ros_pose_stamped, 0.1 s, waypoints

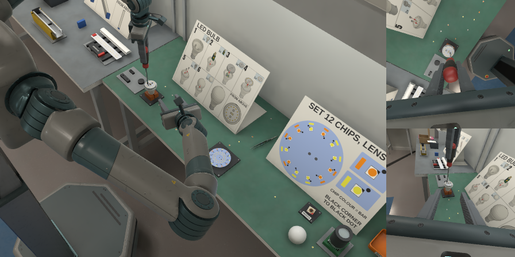R 494 -177 229, 31 86 -41, 94 -34 0, 52. L 562 55 245, -1 1 -100, -78 -63 0, 29. Base. Camera -62 -924 1277, 41 45 -79, 74 -67 0
right_pose: {position: {x: 0.4944, y: -0.1772, z: 0.2294}, orientation: {x: -0.687, y: -0.480, z: -0.447, w: 0.312}}
right_gripper: {position: 0.0516}
left_pose: {position: {x: 0.5624, y: 0.0550, z: 0.2448}, orientation: {x: -0.901, y: 0.433, z: 0.008, w: 0.003}}
left_gripper: {position: 0.0287}
base: {forward: 0.0000, left: 0.0000, turn_left: 0.000}

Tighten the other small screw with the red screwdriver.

right_pose: {position: {x: 0.4943, y: -0.1776, z: 0.2293}, orientation: {x: -0.687, y: -0.481, z: -0.447, w: 0.311}}
left_pose: {position: {x: 0.5622, y: 0.0553, z: 0.2452}, orientation: {x: -0.999, y: 0.031, z: 0.008, w: 0.000}}
left_gripper: {position: 0.0000}
base: {forward: 0.0000, left: 0.0005, turn_left: 0.000}
